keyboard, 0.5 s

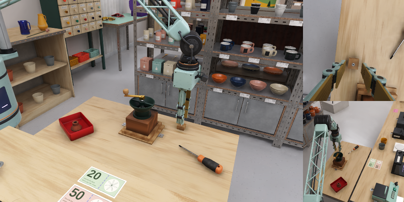R 156 546 839, 0 100 0, -43 0 -90, 50. Base. Camera 1417, 1 49 87, 100 -2 0

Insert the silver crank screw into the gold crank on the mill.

> d1 f22
